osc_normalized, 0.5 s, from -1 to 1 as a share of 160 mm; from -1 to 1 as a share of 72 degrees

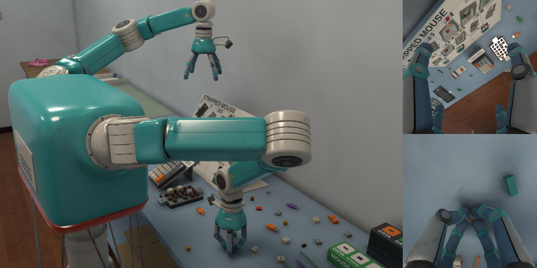R 313 -291 17, 0 -1 -100, 72 -69 1, 11, tips 0 -11 124, 12 0 123, 0 13 124, -13 0 124. L 513 127 406, 0 0 -100, 0 -100 0, 126, tips 0 73 123, 73 0 123, 0 -73 123, -73 0 123. Base. Camera -262 -961 702, 54 76 -37, 82 -57 1

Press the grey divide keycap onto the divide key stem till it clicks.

[0.172, 0.225, 0.355, 0.002, -0.004, -0.352, 1.00, 0.000, 0.011, -0.004, -0.018, 0.000, -0.012, 0.000, -0.013, -0.006, 0.007, 0.000, -0.011, 0.000, 0.000, 0.000, 0.000, 0.000, 0.000, -1.00, 0.000, 0.000, 0.000, 0.000, 0.000, 0.000, 0.000, 0.000, 0.000, 0.000, 0.000, 0.000, 0.000, 0.000, 0.000]
